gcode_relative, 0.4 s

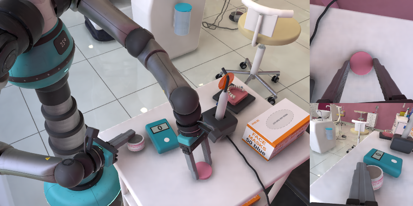R 282 -83 853, 40 87 -29, 91 -41 4, 0. L 507 -139 832, 31 -18 -93, -49 -87 1, 52. Camera 475 -586 1531, -16 68 -71, 97 22 0

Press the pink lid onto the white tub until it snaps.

T1 G91 G1 X0.2 Y0.6 Z3.9
T2 G91 G1 X0.6 Y-1.0 Z-0.3 A0.0 B0.0 C0.0 S42.5
